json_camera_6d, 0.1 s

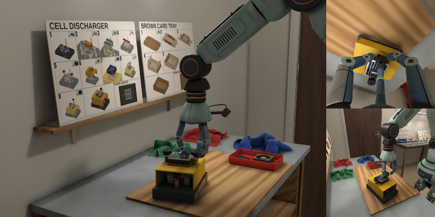R 97 126 1181, 2 98 19, -47 17 -86, 34, tips 0 -25 146, 22 13 147, -21 12 146. Base. Camera 495, -1 -98 -20
{"arm": {"position": [0.097, 0.126, 1.181], "rotation": [0.881, 0.077, -0.467, -0.473, 0.175, -0.863], "gripper": 0.034, "thumb": [0.000, -0.025, 0.146], "index": [0.022, 0.013, 0.147], "middle": [-0.021, 0.012, 0.146]}, "base": [0.000, 0.000, 0.000]}

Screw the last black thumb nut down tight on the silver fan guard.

{"arm": {"position": [0.096, 0.126, 1.181], "rotation": [0.999, -0.024, 0.024, 0.028, 0.191, -0.981], "gripper": 0.034, "thumb": [0.000, -0.025, 0.146], "index": [0.022, 0.012, 0.147], "middle": [-0.021, 0.012, 0.146]}, "base": [0.000, 0.000, 0.000]}
